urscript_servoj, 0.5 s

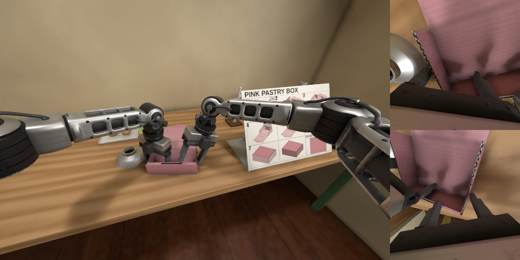R joints 89 33 -93 89 -74 71 -141, 468 -67 56, -8 36 -93, 21 -90 -37, 69. L joints 90 13 -101 69 -85 84 -163, 510 61 16, -5 5 -100, -61 -79 -1, 91. Torso joints 343. Base. Camera 126 -16 415, 81 -16 -56, -19 -98 0
servoj([1.5482, 0.5844, -1.6302, 1.5599, -1.2962, 1.2466, -2.4526]) # right
rq_move(95) # right
servoj([1.5750, 0.2304, -1.7686, 1.2050, -1.4846, 1.4625, -2.8371]) # left
rq_move(43) # left
set_torso([0.343])
set_base([0.000, 0.000, 0.0000])

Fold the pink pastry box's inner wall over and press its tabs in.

servoj([1.5557, 0.5793, -1.6334, 1.5575, -1.3057, 1.2543, -2.4450]) # right
rq_move(89) # right
servoj([1.5607, 0.2204, -1.7800, 1.2059, -1.4933, 1.4539, -2.8416]) # left
rq_move(65) # left
set_torso([0.342])
set_base([0.000, 0.000, -0.0006])
